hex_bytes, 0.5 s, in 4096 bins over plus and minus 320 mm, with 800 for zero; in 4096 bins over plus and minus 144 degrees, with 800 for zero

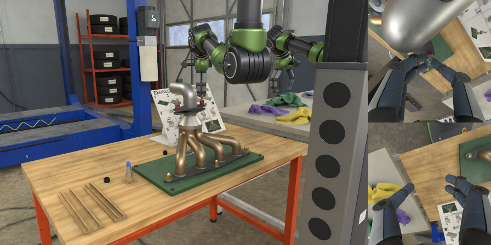R 442 171 1234, 0 100 0, -88 0 -47, 62, tips 0 -40 145, 12 39 146, -12 39 147. L 71 165 1134, 1 100 3, 12 -3 99, 6, tips 0 11 145, 12 -12 147, -12 -11 147. Base. Camera 453, 0 25 97, 100 1 0

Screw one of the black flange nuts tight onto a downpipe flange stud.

8038017FF8008008008148008008008008008008008008008199577C781B7F59429A080089480A80077580D80077580D800800800
